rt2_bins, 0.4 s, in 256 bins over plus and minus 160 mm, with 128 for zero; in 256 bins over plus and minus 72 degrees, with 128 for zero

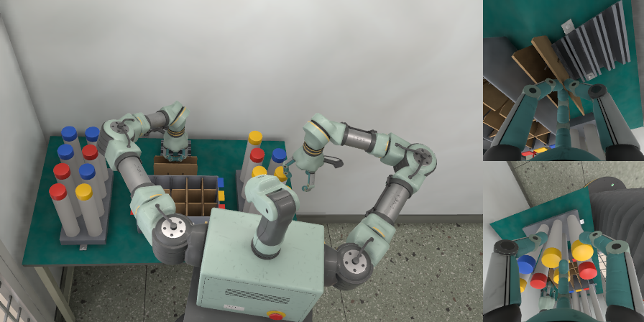R 402 -120 1081, 0 0 -100, -79 61 0, 58, tips 0 -37 147, 32 18 147, -32 19 147. L 557 313 864, 0 0 -100, 98 19 0, 0, tips 0 9 147, 6 -4 146, -5 -4 146. Base. Camera -455 118 2264, 60 -3 -80, 11 -99 12

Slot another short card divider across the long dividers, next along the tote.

0 128 128 128 128 128 128 151 128 128 128 128 128 128 128 128 128 129 128 150 128 128 128 219 128 126 126 125 129 125 131 129 125 128 128 128
